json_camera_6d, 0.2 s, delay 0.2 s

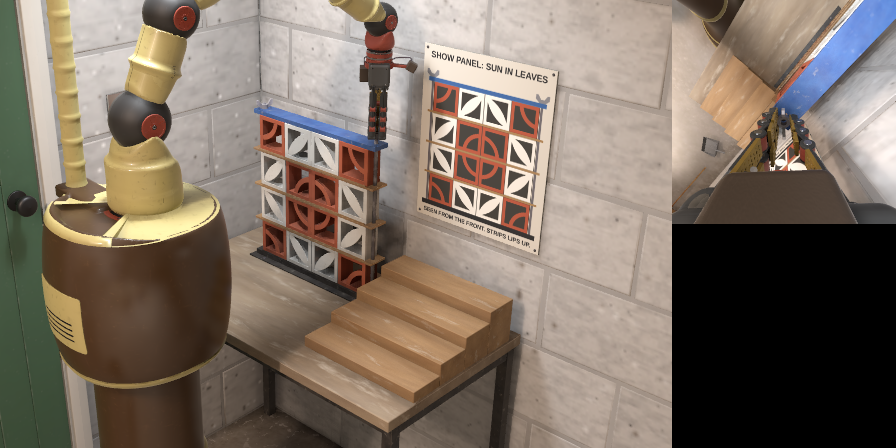R 102 -235 2374, -1 91 42, 1 -42 91, 18. Base. Camera 1255, 1 -91 -41
{"arm": {"position": [0.102, -0.235, 2.374], "rotation": [-1.000, -0.019, 0.006, 0.013, -0.418, 0.908], "gripper": 0.018}, "base": [0.000, 0.000, 0.000]}

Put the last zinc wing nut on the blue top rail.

{"arm": {"position": [0.102, -0.231, 2.375], "rotation": [-1.000, -0.020, 0.006, 0.013, -0.418, 0.908], "gripper": 0.008}, "base": [0.000, 0.000, 0.000]}
